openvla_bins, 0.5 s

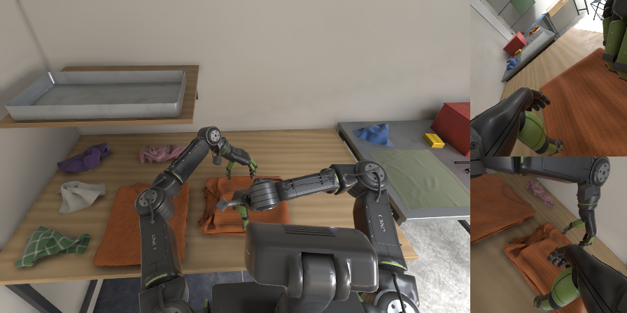R 17 195 813, -5 80 59, -29 -58 76, 74, tips 14 2 125, 21 92 125, 4 92 125, -13 92 122, -27 92 108. L 22 76 987, 3 75 66, -99 10 -7, 74, tips 15 -2 124, 21 -91 125, 4 -92 125, -12 -92 121, -27 -93 108. Base. Camera 777, 1 -76 -65

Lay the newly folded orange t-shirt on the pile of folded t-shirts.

158 128 128 112 174 173 198 128 128 128 128 128 128 128 128 128 128 128 128 128 128 128 157 124 128 131 119 139 198 128 128 128 128 128 128 128 128 128 128 128 128 128 128 128 128 128 128
